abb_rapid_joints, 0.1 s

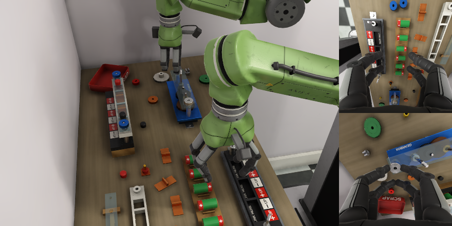R joints 16 -5 24 86 131 133 42, 443 -301 91, 0 0 -100, 29 96 0, 19, tips 19 -17 146, 18 17 146, -18 6 142, -18 -6 142. L joints -5 -26 57 79 126 141 -49, 421 166 150, -1 0 -100, 100 1 -1, 56, tips 18 36 147, 18 -36 147, -18 -36 147, -18 36 147. Torso joints 829. Base. Camera 587 585 683, -11 -74 -66, -98 17 -3
T_ROB_R: MoveAbsJ [15.9,-5.1,23.6,86.4,131.0,132.8,42.1], vmax, fine, tool0;
T_ROB_R: g_MoveTo 18.7;
T_ROB_R: Set_thumb [18.9,-17.5,146.1];
T_ROB_R: Set_index [18.4,17.3,146.2];
T_ROB_R: Set_middle [-18.4,6.1,142.3];
T_ROB_R: Set_ring [-18.4,-6.1,142.3];
T_ROB_L: MoveAbsJ [-5.2,-26.4,56.8,78.6,125.8,140.5,-48.7], vmax, fine, tool0;
T_ROB_L: g_MoveTo 55.6;
T_ROB_L: Set_thumb [18.4,35.7,146.7];
T_ROB_L: Set_index [18.4,-35.9,146.9];
T_ROB_L: Set_middle [-18.4,-35.9,146.9];
T_ROB_L: Set_ring [-18.4,35.9,146.8];
Set_torso [828.6];
Set_base [0.0,0.0,0.0];

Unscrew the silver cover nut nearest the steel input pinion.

T_ROB_R: MoveAbsJ [16.1,-5.4,23.6,86.8,131.9,132.3,39.7], vmax, fine, tool0;
T_ROB_R: g_MoveTo 4.1;
T_ROB_R: Set_thumb [18.8,-6.3,141.4];
T_ROB_R: Set_index [18.4,0.0,138.8];
T_ROB_R: Set_middle [-18.4,0.0,139.5];
T_ROB_R: Set_ring [-18.4,0.0,139.5];
T_ROB_L: g_MoveTo 56.3;
T_ROB_L: Set_thumb [18.4,36.4,146.9];
T_ROB_L: Set_index [18.4,-36.4,146.9];
T_ROB_L: Set_middle [-18.4,-36.4,146.9];
T_ROB_L: Set_ring [-18.4,36.5,146.9];
Set_base [0.0,-0.1,0.0];
